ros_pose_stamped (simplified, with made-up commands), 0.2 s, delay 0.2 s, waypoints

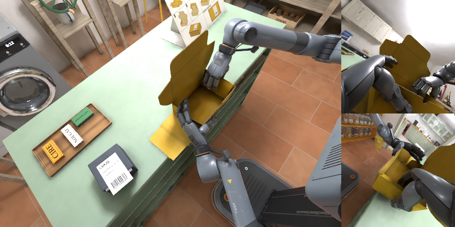R 506 -123 40, -2 -1 -100, 0 100 -1, 32, tips 17 23 124, 26 72 125, 6 71 125, -15 72 121. L 475 49 76, 38 -92 -6, -84 -31 -45, 96, tips 17 21 117, 30 -114 119, 6 -115 120, -19 -114 116. Base. Camera 311 339 646, 37 -32 -87, -75 -65 -8
right_pose: {position: {x: 0.5061, y: -0.1229, z: 0.0401}, orientation: {x: 0.000, y: -1.000, z: 0.003, w: 0.008}}
right_gripper: {position: 0.0323}
right_thumb: {thumb_x: 0.0165, thumb_y: 0.0226, thumb_z: 0.1238}
right_index: {index_x: 0.0258, index_y: 0.0716, index_z: 0.1247}
right_middle: {middle_x: 0.0056, middle_y: 0.0711, middle_z: 0.1248}
right_ring: {ring_x: -0.0148, ring_y: 0.0716, ring_z: 0.1211}
left_pose: {position: {x: 0.4752, y: 0.0495, z: 0.0764}, orientation: {x: 0.494, y: -0.534, z: 0.643, w: 0.240}}
left_gripper: {position: 0.0960}
left_thumb: {thumb_x: 0.0170, thumb_y: 0.0206, thumb_z: 0.1172}
left_index: {index_x: 0.0299, index_y: -0.1138, index_z: 0.1188}
left_middle: {middle_x: 0.0056, middle_y: -0.1148, middle_z: 0.1199}
left_ring: {ring_x: -0.0187, ring_y: -0.1142, ring_z: 0.1165}
base: {forward: 0.0000, left: 0.0000, turn_left: 0.000}

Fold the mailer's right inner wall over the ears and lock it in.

right_pose: {position: {x: 0.5159, y: -0.1250, z: 0.0281}, orientation: {x: 0.000, y: -1.000, z: 0.003, w: 0.007}}
right_gripper: {position: 0.0265}
right_thumb: {thumb_x: 0.0165, thumb_y: 0.0286, thumb_z: 0.1238}
right_index: {index_x: 0.0258, index_y: 0.0726, index_z: 0.1247}
right_middle: {middle_x: 0.0056, middle_y: 0.0701, middle_z: 0.1248}
right_ring: {ring_x: -0.0148, ring_y: 0.0666, ring_z: 0.1211}
left_pose: {position: {x: 0.4764, y: 0.0486, z: 0.0644}, orientation: {x: 0.510, y: -0.520, z: 0.634, w: 0.259}}
left_gripper: {position: 0.0955}
left_thumb: {thumb_x: 0.0169, thumb_y: 0.0215, thumb_z: 0.1173}
left_index: {index_x: 0.0294, index_y: -0.1134, index_z: 0.1188}
left_middle: {middle_x: 0.0056, middle_y: -0.1150, middle_z: 0.1195}
left_ring: {ring_x: -0.0178, ring_y: -0.1061, ring_z: 0.1194}
